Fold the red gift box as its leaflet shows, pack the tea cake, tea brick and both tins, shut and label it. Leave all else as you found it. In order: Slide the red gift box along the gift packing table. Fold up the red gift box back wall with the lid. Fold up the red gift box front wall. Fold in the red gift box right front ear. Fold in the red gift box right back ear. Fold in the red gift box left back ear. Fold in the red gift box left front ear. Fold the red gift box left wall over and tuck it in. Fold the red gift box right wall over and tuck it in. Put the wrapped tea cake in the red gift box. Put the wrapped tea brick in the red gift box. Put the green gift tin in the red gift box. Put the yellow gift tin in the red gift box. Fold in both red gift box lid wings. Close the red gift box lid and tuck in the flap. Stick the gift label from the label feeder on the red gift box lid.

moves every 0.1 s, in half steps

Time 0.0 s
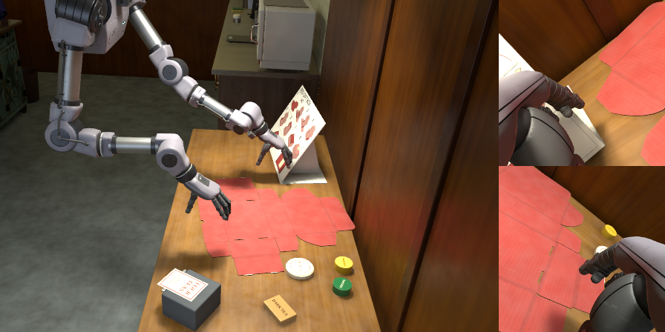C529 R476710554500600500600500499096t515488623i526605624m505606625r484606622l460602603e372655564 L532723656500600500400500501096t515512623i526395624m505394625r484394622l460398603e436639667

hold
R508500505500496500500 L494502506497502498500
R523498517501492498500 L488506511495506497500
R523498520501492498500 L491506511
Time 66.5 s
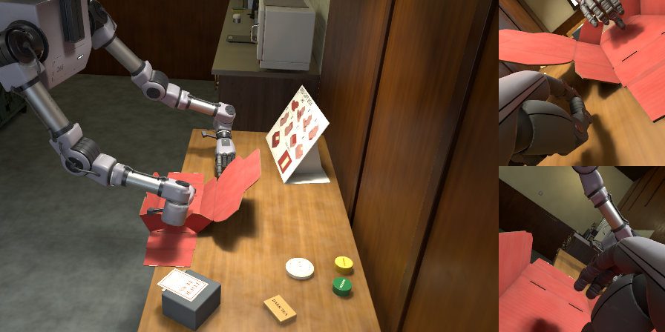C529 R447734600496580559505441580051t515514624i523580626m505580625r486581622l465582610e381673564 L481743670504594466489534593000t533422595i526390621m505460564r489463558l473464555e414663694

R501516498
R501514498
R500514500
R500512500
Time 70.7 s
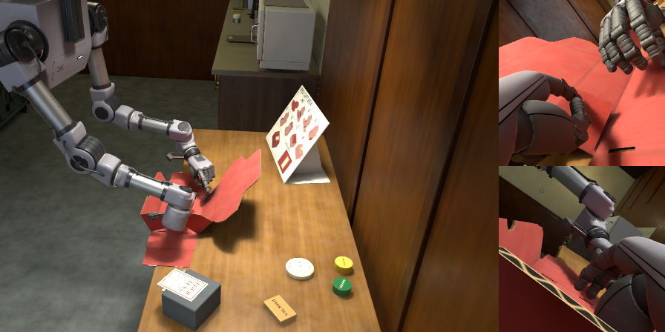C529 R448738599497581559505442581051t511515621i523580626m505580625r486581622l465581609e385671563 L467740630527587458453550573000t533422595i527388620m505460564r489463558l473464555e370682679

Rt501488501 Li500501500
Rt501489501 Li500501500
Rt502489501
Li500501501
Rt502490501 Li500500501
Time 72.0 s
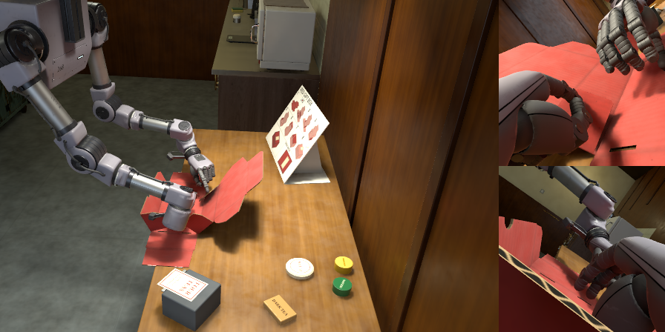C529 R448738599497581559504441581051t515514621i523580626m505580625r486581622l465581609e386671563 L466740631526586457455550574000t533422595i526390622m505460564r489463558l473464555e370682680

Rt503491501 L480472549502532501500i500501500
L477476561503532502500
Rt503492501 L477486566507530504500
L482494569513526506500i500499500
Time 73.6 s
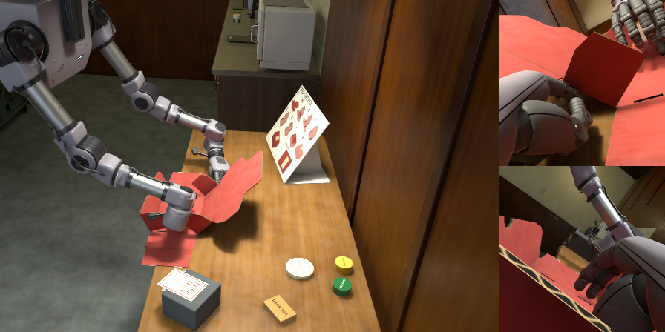C529 R448738599497581558504442581049t516517623i523580626m505580625r486581622l465581609e386671563 L477747641497587451463544582000t533422595i526390622m505460564r489463558l473464555e406671683

Rt501493502
hold
Rt500492502
L496502502
Rt500491501
Rt500490501
L497500501
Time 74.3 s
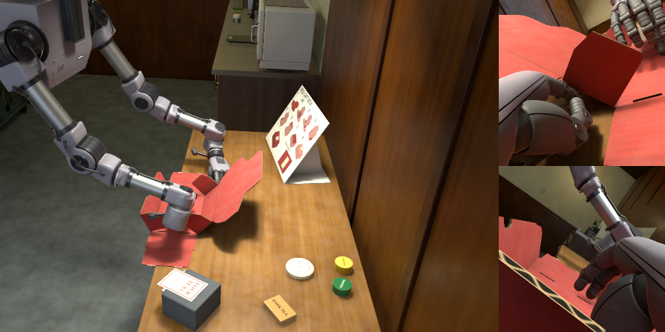C529 R448738599497581558504442581048t516517624i523580626m505580625r486581622l465581609e386671563 L477747641497587451463544582000t533422595i526390622m505460564r489463558l473464555e406671683

Rt499489501
L494500501498500499500
Rt499488501 L486496500496500500500
Rt499487501 L475490498493500500500
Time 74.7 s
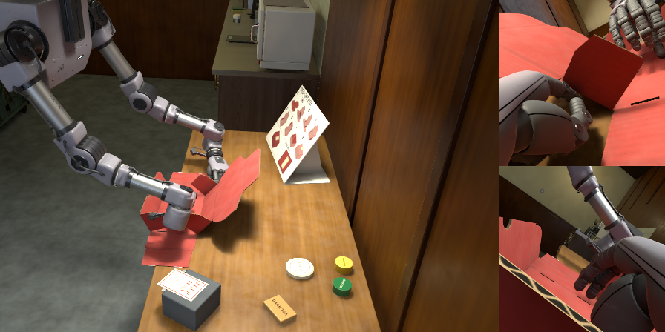C529 R448738599497581558504442581048t517517624i523580626m505580625r486581622l465581609e386671563 L475746641497586450463546581000t533422595i526390622m505460564r489463558l473464555e404671684

Rt498487501 L468488498493500500500i500499499
Rt498487500 L468488498493500500500
Rt497486500 L467484496490500501500i500497499
Rt496485500 L468482491489502498500i501495498
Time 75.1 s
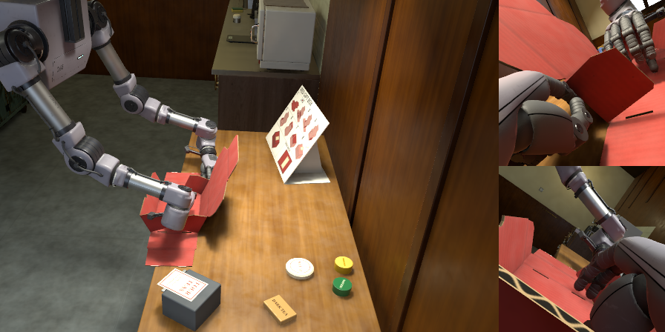C529 R448738599497581558505442581048t518517624i523580626m505580625r486581622l465581609e384672563 L468744640497583445462550578000t533422595i526393623m505460564r489463558l473464555e395675687

Rt495484500 L470484491491502499500i501494498
Rt494484500 L475488498493502500500i500496498
Rt493483500 L485492502i500496498
L498498503498500499500
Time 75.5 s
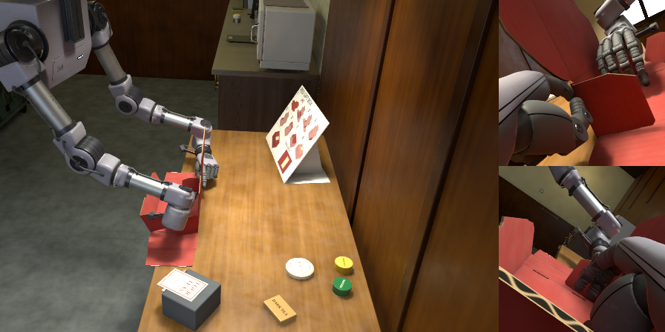C529 R448738599496581558505442581048t518517624i523580626m505580625r486581622l465581609e385671563 L464741640497581442463553576000t533422595i527388620m505460564r489463558l473464555e390677689

Rt492482499 L516502515
L527504532
Rt492481499 L525506554i500502501
L512504567i500503502
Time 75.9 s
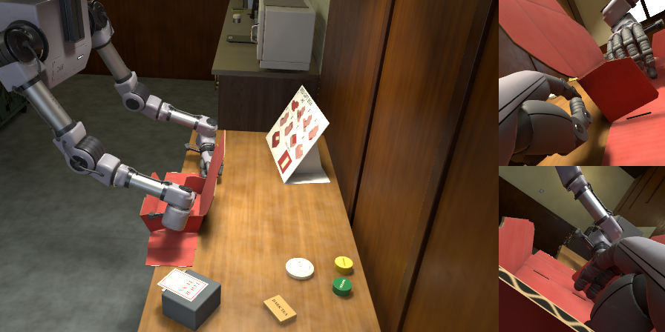C529 R448738599496581558505442581049t517516624i523580626m505580625r486581622l465581609e385671563 L469742647498581441463554576000t533422595i527388620m505460564r489463558l473464555e396674691

Rt491481499 L491500558510502495500
L475496536518504490500
Rt490482499 L461492525526508486500
L457488527530508483500
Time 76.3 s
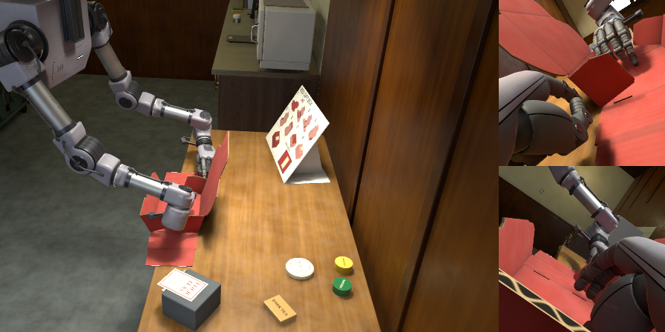C529 R447738599496581558505442581049t516516624i523580626m505580625r486581622l465581609e385671563 L463741656502589454470545584000t533422595i526390622m505460564r489463558l473464555e387675698

Rt491483499 L447488530530508483500
L438492529523506486500
Rt490483499 L422498533515504491500
L406506535
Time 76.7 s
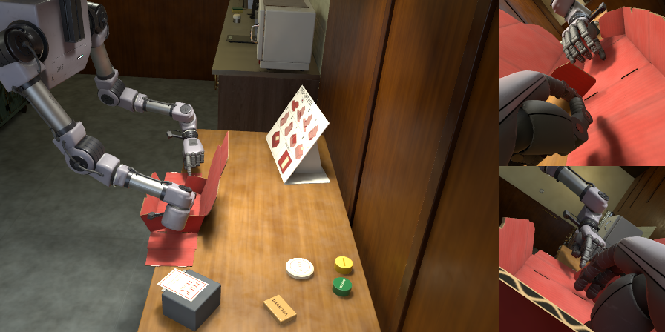C529 R447738599496581558505442581049t516516623i523580626m505580625r486581622l465581609e385671563 L448740663509594467477534591000t533422595i526390622m505460564r489463558l473464555e369676706

Rt490484499 L399508535
L400508534
L398510523
Rt492485499 L399512506
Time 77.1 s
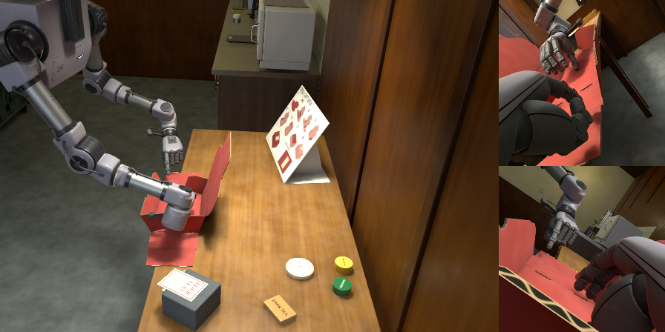C529 R447738599496581558505442581049t514516623i523580626m505580625r486581622l465581609e385671563 L427742669509594467477534591000t533422595i526390622m505460564r489463558l473464555e351669717

Rt493486499 L414512486
Rt494487499 L441512470
Rt495488499 L470508462
Rt496488499 L494506461
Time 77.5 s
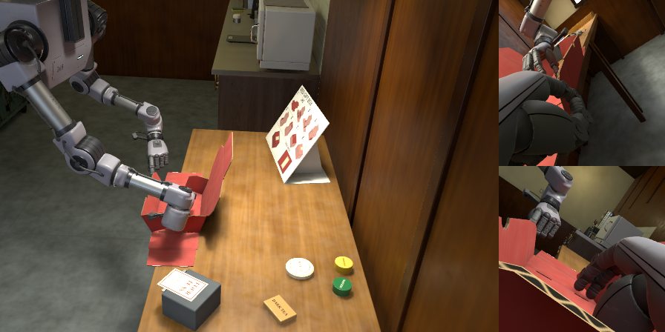C529 R447739599496581559505442581049t513516621i523580626m505580625r486581622l465581609e385671563 L415745662509594467476534591000t533422595i526390622m505460564r489463558l473464555e340668715

L518502476
Rt497488500 L534500491
Rt498488501 L542496501500502500500
Rt499488501 L548494500500504500500
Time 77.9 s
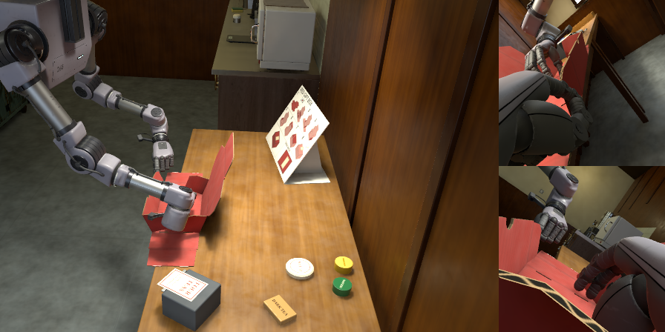C529 R448739600496581559505441581050t513515621i523580626m505580625r486581622l465581609e385671563 L421745660509594467477534591000t533422595i526390622m505460564r489463558l473464555e343671710

L555490495500506500500i500499499
Rt500489500 L558486487500508500500
L552480474497508501500i500499499
L541478462494504498500
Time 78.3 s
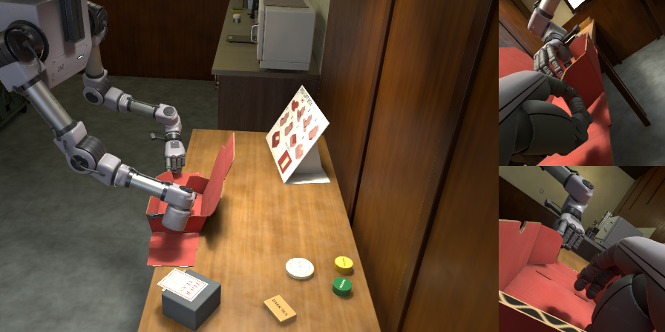C529 R448738600497581559504441581051t514514621i523580626m505580625r486581622l465581609e386671563 L434741656507594465483535592000t533422595i526391621m505460564r489463558l473464555e354675706

Rt500489501 L523480453489502498500
Rt500490501 L508484446487500499500
Rt501490501 L499490442485500498500
L488498440485500498500
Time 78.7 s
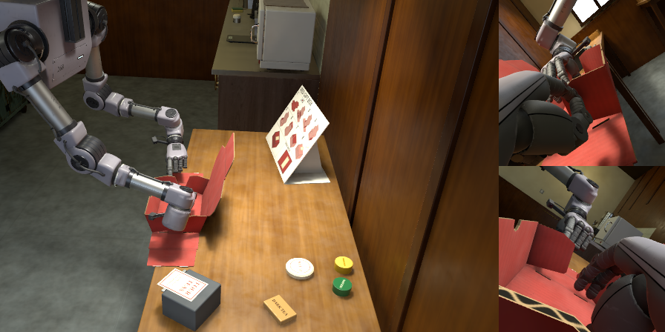C529 R448738600497581559504441581051t514514621i523580626m505580625r486581622l465581609e386671563 L436738646508590458484543589000t533422595i526392622m505460564r489463558l473464555e356678699

Rt501490501 L477502443491502499500
L470502450496506500500
Rt501491501 L468506453498516499500
L472510463500524500500i500498500
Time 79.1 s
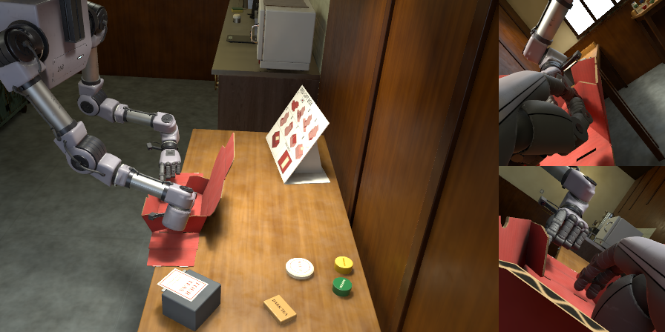C529 R448738600497581559504441581051t515514621i523580626m505580625r486581622l465581609e386671563 L430739634505588453491547588000t533422595i526390621m505460564r489463558l473464555e353680689

L483508478502518501500i500498500
Rt502491501 Li500498500
L496502500
Li500498499
Rt502492501 Li500500499
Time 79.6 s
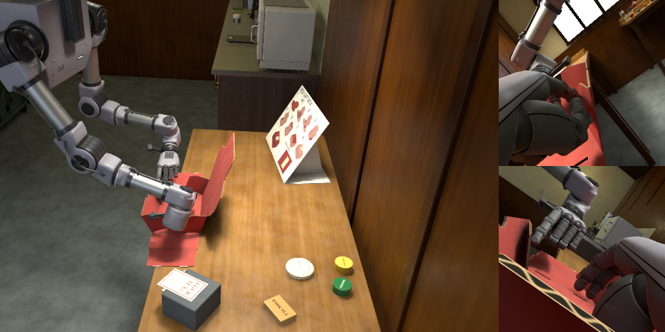C529 R448738599497581559504441581051t515515621i523580626m505580625r486581622l465581609e386671563 L429739632502588453496547588000t533422595i527388621m505460564r489463558l473464555e355681686

hold
Rt502492501
Rt502493501
Li500501501
Rt502493501
Rt502494501
hold
Li500501501
Li500502501
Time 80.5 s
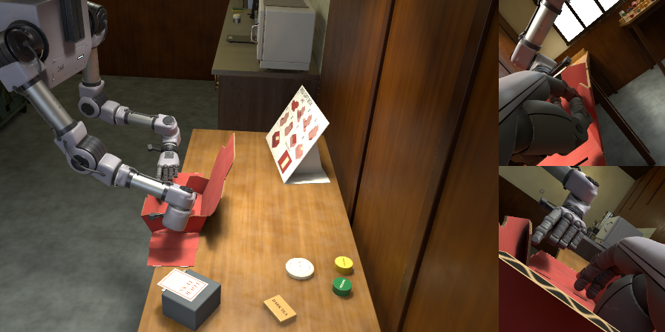C529 R448738599497581559504442581049t515516622i523580626m505580625r486581622l465581609e386671563 L429739632502588453496547588000t533422595i527389621m505460564r489463558l473464555e355681686

Rt502493501 Li500501500
Li500499499
Rt502494502 Li500500499
Li500501500
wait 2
Rt502492501 L504498512500494500500i500501501
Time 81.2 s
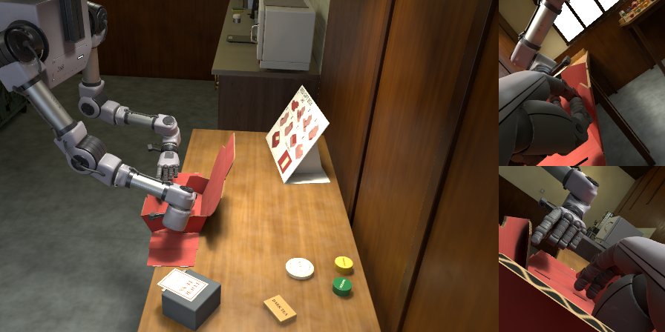C529 R448738599497581559504442581048t516517623i523580626m505580625r486581622l465581609e386671563 L429739632502588453495547588000t533422595i526390621m505460564r489463558l473464555e355681686

L515492529500480500500
L523490546500476500500
Rt501491502 L528494553502484501500
Rt501490502 L526500559507494500500
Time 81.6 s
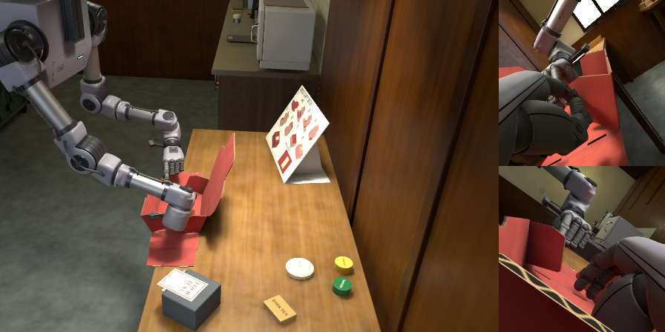C529 R448738599497581559504442581048t516517623i523580626m505580625r486581622l465581609e386671563 L434738640508589454484546587000t533422595i526391622m505460564r489463558l473464555e354679694

L518502561512498500500
Rt500489501 L495506556511494502500i500499499
Rt500488501 L465510540506482502500
Rt499487500 L433514519503472502500
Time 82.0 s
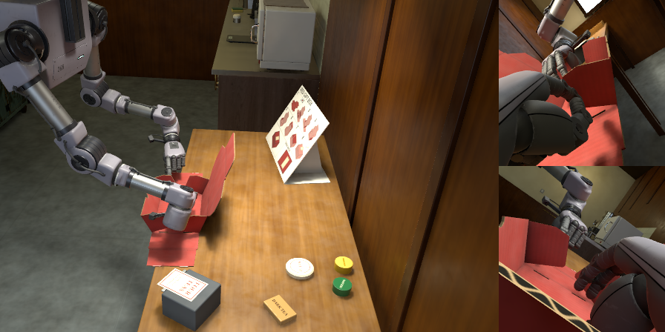C529 R449738599497581558504442581048t517517624i523580626m505580625r486581622l465581609e386671563 L434739651510591461478541589000t533422595i526390621m505460564r489463558l473464555e352676703

Rt498487500 L410512507503466502500
Rt498486500 L397508494506464502500
Rt498486500 L392504483508464503500
Rt498486500 L412502467508472503500
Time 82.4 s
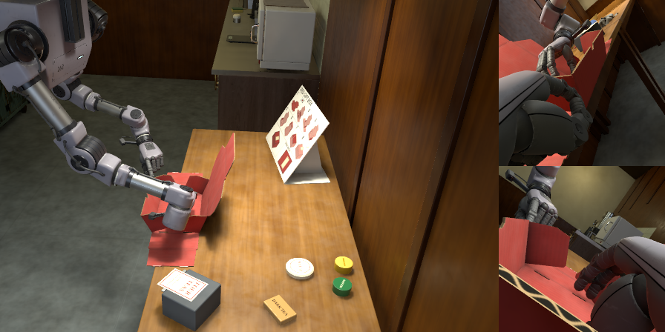C529 R448738599497581558504442581049t516517624i523580626m505580625r486581622l465581609e386671563 L411741650518593469453536581000t533422595i526390621m505460564r489463558l473464555e326669699

Rt498485500 L451500450506484502500
Rt498484500 L490496446
L511492460
Rt498483500 L519488481
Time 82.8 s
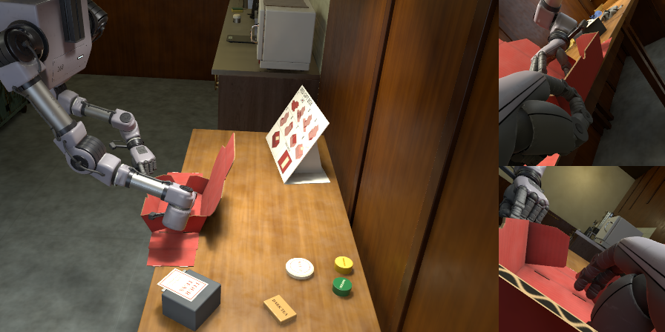C529 R448738599497581559504442581049t516517624i523580626m505580625r486581622l465581609e386671563 L410740640519594472449534579000t533422595i526390621m505460564r489463558l473464555e318668682

L526484493
Rt498482500 L529482499
L532482502
Rt497481499 L529484502
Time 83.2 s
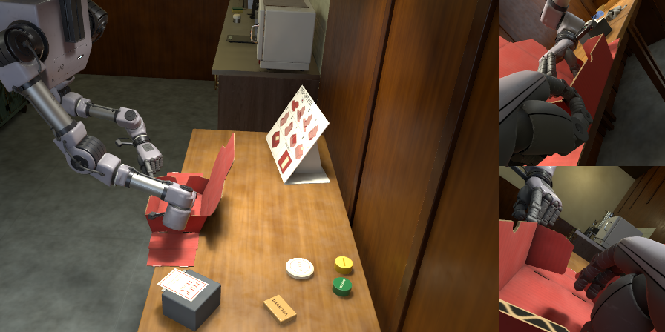C529 R448738599497581559504442581049t516516624i523580626m505580625r486581622l465581609e385671563 L416736640519594471450534579000t533422595i526390621m505460564r489463558l473464555e321671681

L526486500i500500501
Rt497481499 L516488501
L503496499
L488502500i500499499
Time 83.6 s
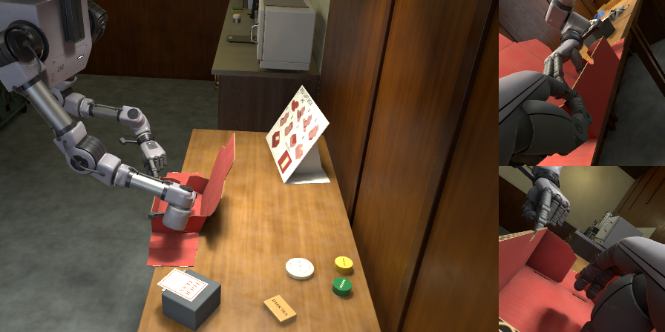C529 R448738600497581559505442581050t516515624i523580626m505580625r486581622l465581609e385671563 L419734640519594472450534580000t533422595i526390622m505460564r489463558l473464555e324672681

Rt497483499 L474506500
L470522517494500498500
Rt497484499 L476548544485500493500
Rt498485500 L486564574483500489500
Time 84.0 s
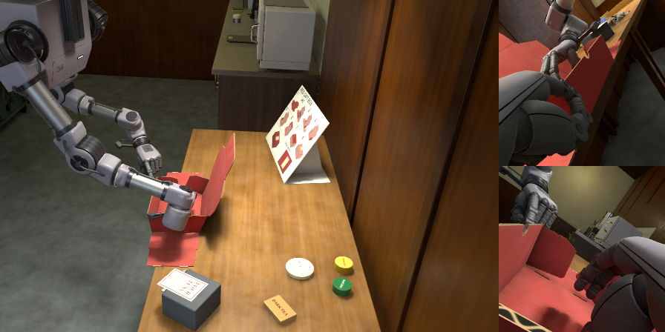C529 R448738599497581559505441581050t515515623i523580626m505580625r486581622l465581609e386671563 L414739643521592467451539578000t533422595i527389621m505460564r489463558l473464555e322670689

Rt498486500 L496564588485498490500
Rt498488500 L502554594487494491500
L505540596488488492500
Rt498489500 L499526602487484491500
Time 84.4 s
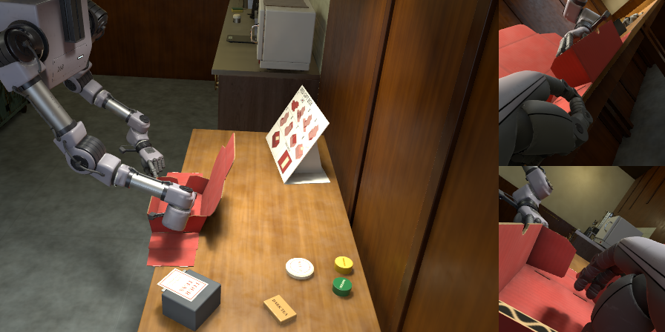C529 R448738599497581559505442581050t515516622i523580626m505580625r486581622l465581609e385671563 L415751665530586459450551570000t533422595i527389621m505460564r489463558l473464555e333666713

Rt499489500 L492512602486480489500
Rt499490500 L489500588487480487500
L488494563489484488500
Rt499491500 L492494535494490491500
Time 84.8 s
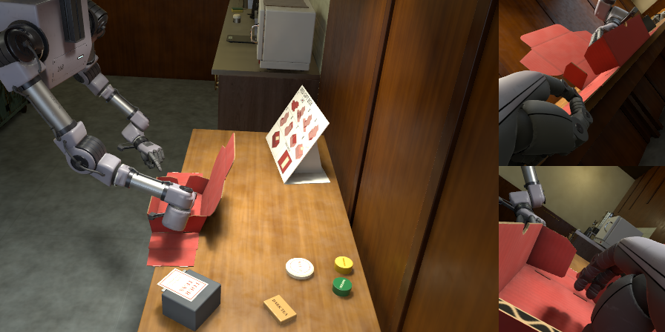C529 R448738599497581559504442581050t515515622i523580626m505580625r486581622l465581609e386671563 L413751682542580456446560559000t533422595i527389621m505460564r489463558l473464555e339661724

L494498513
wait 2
Rt500491501
Rt500492501
hold
L499500497
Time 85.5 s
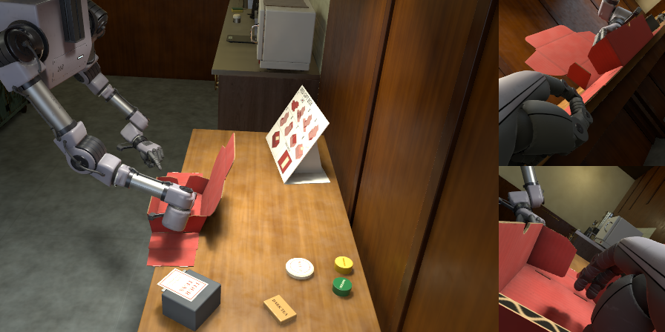C529 R448738599497581559504441581049t515516622i523580626m505580625r486581622l465581609e386671563 L413751682543579457446561558000t533422595i527389621m505460564r489463558l473464555e339660725

Rt501493501
hold
Rt501493501
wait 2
Lt500506507i500501501m500501504r500500501
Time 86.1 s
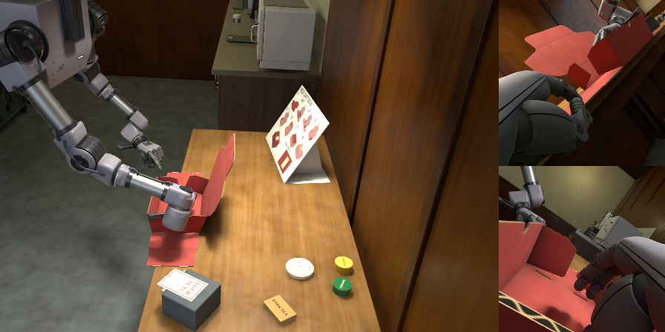C529 R448738599497581559504442581049t515516622i523580626m505580625r486581622l465581609e386671563 L413751682543579457446561558000t533422595i527389621m505460564r489463558l473464555e338660724

Rt501493501 Lt497526522i500503502m500500522r501503514l501502505
Lt491561532i500504503m500474553r500491545l501502527
Rt501493502 Lt486571523i500504503m500441555r497453561l496478550
Lt486560507m500442536r495436547l488439544
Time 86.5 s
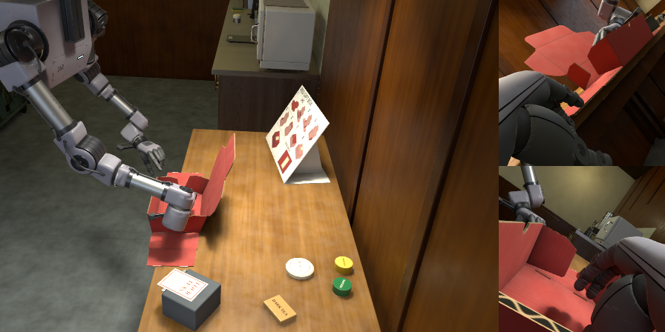C529 R448738599497581559504442581048t516517622i523580626m505580625r486581622l465581609e386671563 L413751682543579457446561558062t523485628i526393624m505423623r488440616l473457596e338660724

Rt501493502 Lt490538496m500463509r496447518l487436521
Lm500481499l492460500
Lr499486498l497484494
Rt500491501 Lm500493500l499493497
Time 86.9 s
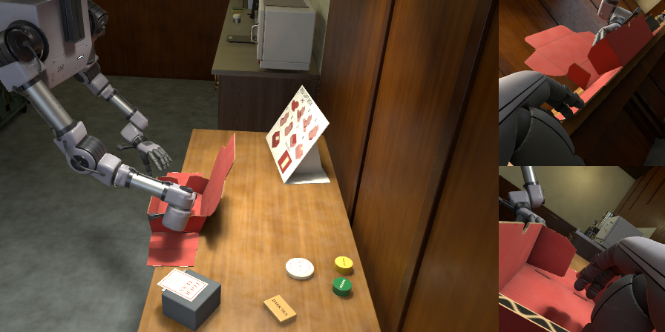C529 R448738599497581559504442581048t516518623i523580626m505580625r486581622l465581609e386671563 L413751682543579457446561558096t516512623i526394624m505395625r484397622l461402605e338660724

hold
Rt500490501
hold
Rt500489501
hold
Rt499488501
hold
Rt499487501
hold
Rt499486501
hold
Rt498485501
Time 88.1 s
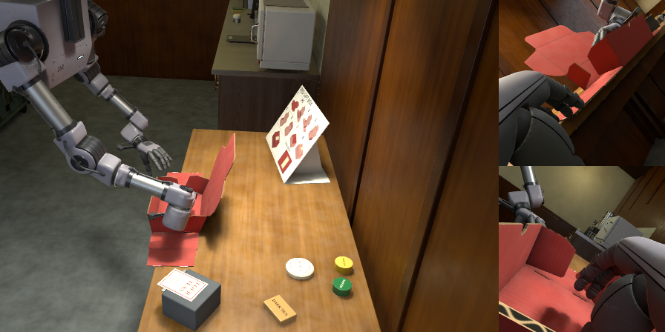C529 R448738599497581559504442581048t516517624i523580626m505580625r486581622l465581609e386671563 L413751682543579457446561558096t516512623i526394624m505393626r484394622l460399604e338660724

hold
Rt498484501
Rt498484500
Rt497483500
Rt497482499
hold
Rt497481499
hold
Rt496481499 L502506501
L509520501497502501500
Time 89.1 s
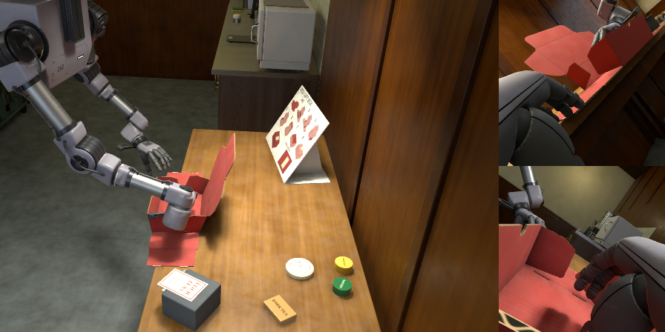C529 R448738599497581558505442581049t516516624i523580626m505580625r486581622l465581609e385671563 L413751682543579457446561558096t516512623i526394624m505393626r484394622l460399604e339661724

Rt496480499 L515538498496502500500
L517552492496500500500
L518556483
Rt496481499 L522542476498500499500
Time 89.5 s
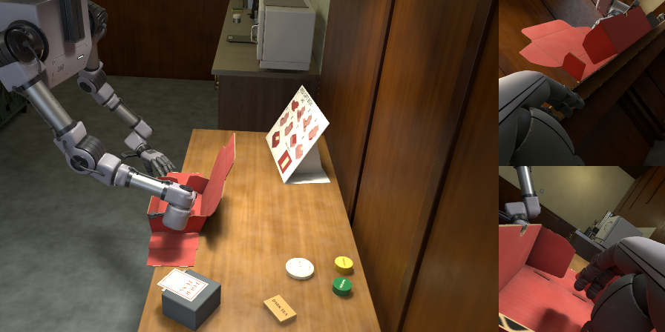C529 R448738599496581558505442581050t516515624i523580626m505580625r486581622l465581609e385671563 L417761680543578454447563557096t516512623i526394624m505393626r484394622l460399604e347669716

L523526475
L520518480498500499500
Rt496482499 L513512487
L506506494
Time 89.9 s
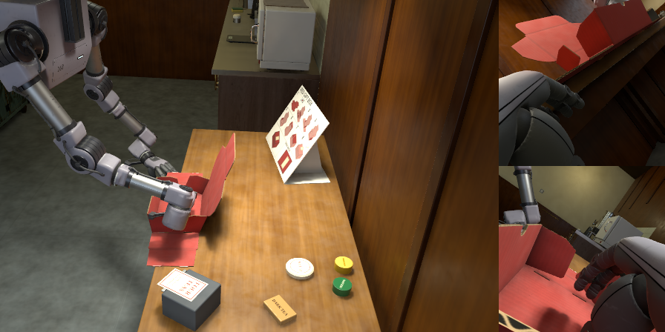C529 R448738599496581559505442581050t515515624i523580626m505580625r486581622l465581609e385671563 L422765675544576453448564556096t516512623i526394624m505393626r484394622l460399604e354673710

Rt497482499
Rt497483499
Rt497484499 L499500502
hold
Rt497485499
Rt498487499
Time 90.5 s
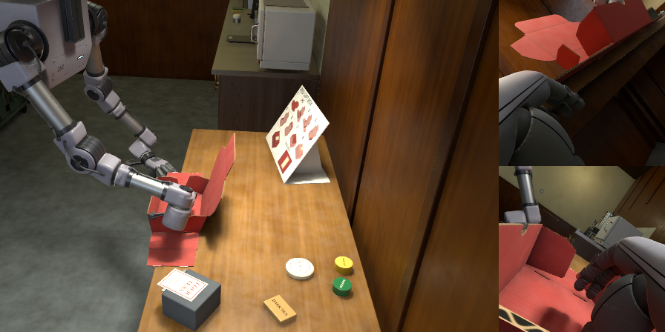C529 R448738600496581559505442581051t515515622i523580626m505580625r486581622l465581609e385671563 L422766675544577453448564556096t516512623i526394624m505393626r484394622l460399604e354673710

L498498499t499494501i499505501m500502499r500501500l500502501
L500490500t499490501i499509501m500506500r500505500l501504502
L501478498t500488501i499511501m500508500r501508500l501506503
L501466498t500489500i499510500m500510500r501510500l502507503
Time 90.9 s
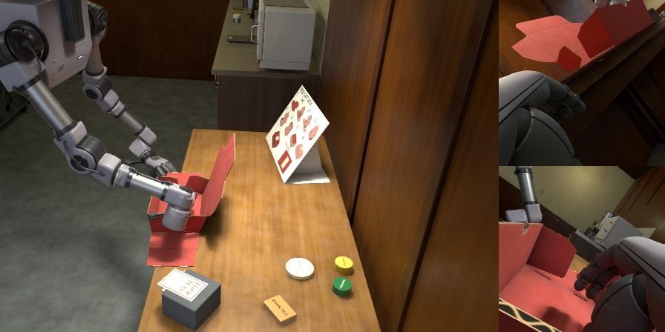C529 R448738600497581559504441581051t515514621i523580626m505580625r486581622l465581609e386671563 L422763675544577453447564556086t515503624i525404625m505399625r484399622l462404606e352672711

L502458497t500489500i499510500m500511500r501510500l502508503
L506452494499502497500t500489500i499511500m500511500r501510500l502509502
L509446489499506497500i499505500m500510500r501511500l502508501
Rt499488500 L514442485498510499500t500494500i500505500r501511500l501506500
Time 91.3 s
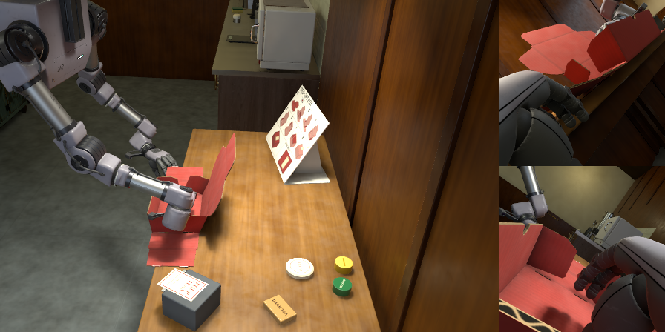C529 R448738600497581559504441581051t514514621i523580626m505580625r486581622l465581609e386671563 L423755674544576452449565556062t515491624i524415625m505412625r485410622l464414609e345668717

L521438482497514498500i500504500m500505500r500504500l501504500
Rt500488500 L525438480497520498500t500497500i500502500m500501500r500504500
L528438478497526498500t501484498i499508499m500504499
Rt501488501 L529438473498526499500t502472494i499514498m500507498r500502500
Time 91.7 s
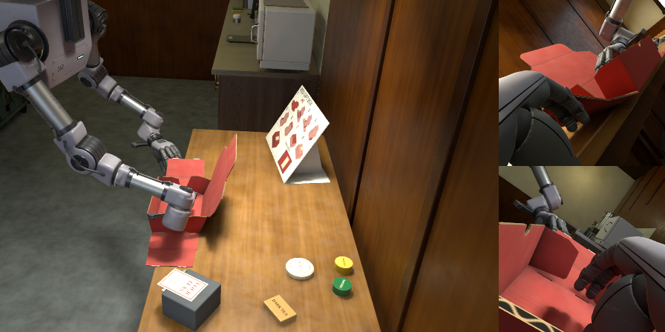C529 R448738600497581559504441581052t514514621i523580626m505580625r486581622l465581609e386671563 L427742670538575446457566561052t515486624i524419625m505418625r486418622l465419609e346664723

L526442471498522499500t500503500i500499500m500501500
Rt501489501 L518444464498520499500i501494501m500498501
Rt502489501 L511448460498518499500m500496502
L509450453497516498500i500498500m500497501
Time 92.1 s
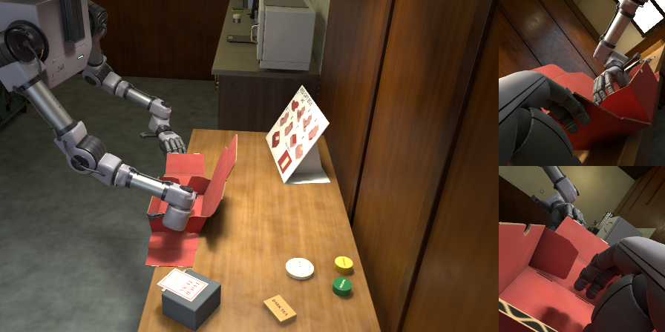C529 R448738600497581559504441581052t514514621i523580626m505580625r486581622l465581609e386671563 L432729664530574440468567567046t516482624i523421625m505421625r486419622l465419609e349663725

L506454449496514500500m500497501
L504460446496514500500m500498500
L503466443498512499500m500499500
L504474441498510499500
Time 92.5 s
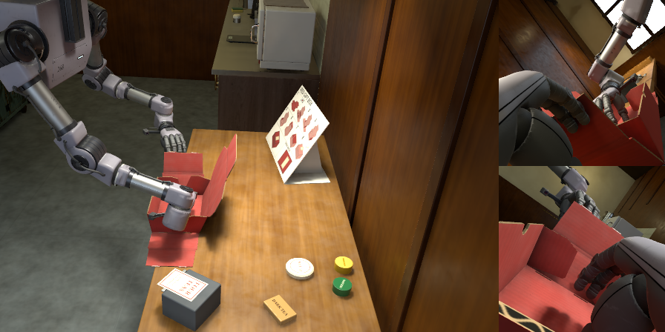C529 R448738600497581559504441581051t515514622i523580626m505580625r486581622l465581609e386671563 L434719651523572435476569568051t515486624i523420625m505419626r486419622l465419609e350667720

L504482446500508500500
L502490456500506500500m500501499
Rt501489500 L500496467500506500500i500498500
L499498483
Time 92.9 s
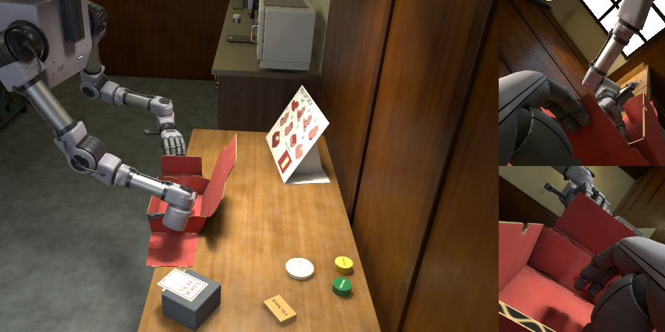C529 R448738599497581559504441581051t516514622i523580626m505580625r486581622l465581609e386671563 L435716641520572434480569569051t515486624i523421625m505420625r486419622l465419609e350672712

hold
L498500499
Rt500490501 Li500498500
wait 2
Rt500490501 Li500498501
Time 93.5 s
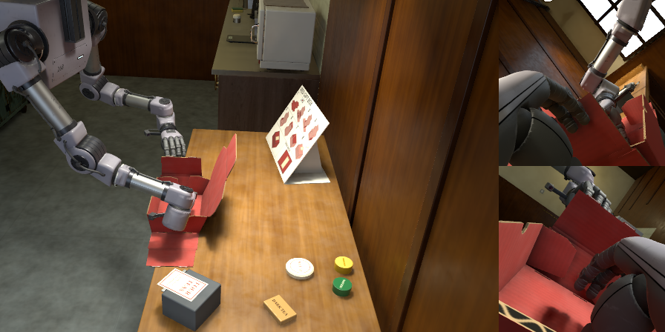C529 R448738599497581559504441581051t516514621i523580626m505580625r486581622l465581609e386671563 L435716640519572434480569569051t515486624i523420625m505420625r486419622l465419609e350672711

Rt500491501
hold
hold
L498502503
